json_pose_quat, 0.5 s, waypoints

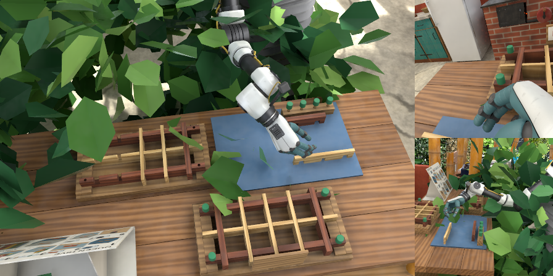R 671 -162 111, 15 76 -63, 98 -20 -1, 19, tips 15 30 125, 23 63 125, 6 64 125, -10 40 66, -22 39 59. Base. Camera 1208 -634 1172, -52 15 -84, 33 94 -4
{"arm": {"position": [0.671, -0.162, 0.111], "rotation": [0.273, -0.701, -0.569, -0.331], "gripper": 0.019, "thumb": [0.015, 0.030, 0.125], "index": [0.023, 0.063, 0.125], "middle": [0.006, 0.064, 0.125], "ring": [-0.010, 0.040, 0.066], "little": [-0.022, 0.039, 0.059]}, "base": [0.000, 0.000, 0.000]}

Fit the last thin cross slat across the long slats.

{"arm": {"position": [0.684, -0.136, 0.074], "rotation": [0.185, -0.742, -0.603, -0.226], "thumb": [0.015, 0.030, 0.124], "index": [0.023, 0.064, 0.126], "middle": [0.007, 0.064, 0.126], "little": [-0.021, 0.039, 0.059]}}
